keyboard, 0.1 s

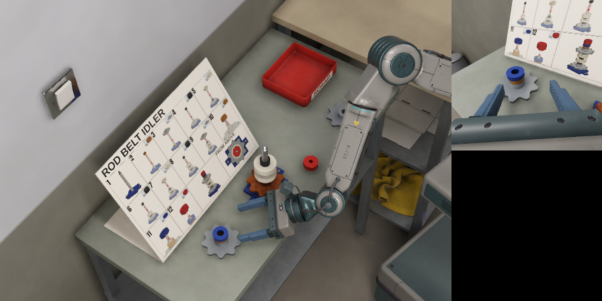R -53 1573 953, -93 35 -2, -3 0 100, 76. Camera 1621, -5 80 60, 100 6 0

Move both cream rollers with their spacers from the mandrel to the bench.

> d21 r5 w9 e2
